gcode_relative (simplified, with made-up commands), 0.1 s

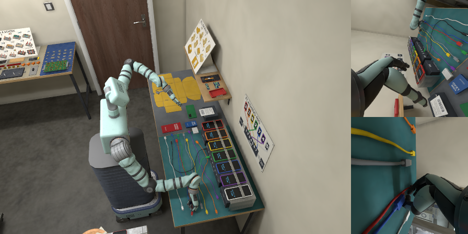R 399 -494 1, -56 -18 -81, 30 -95 0, 0, tips 14 32 90, 16 47 91, 5 36 63. L 470 219 275, 59 -4 -81, -18 97 -17, 81, tips 13 10 103, 18 -89 104, 3 -90 105. Base. Camera 242 -1133 1635, 10 66 -75, 98 -19 -3

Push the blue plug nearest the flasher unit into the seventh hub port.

T1 G91 G1 X5.8 Y-0.3 Z0.1
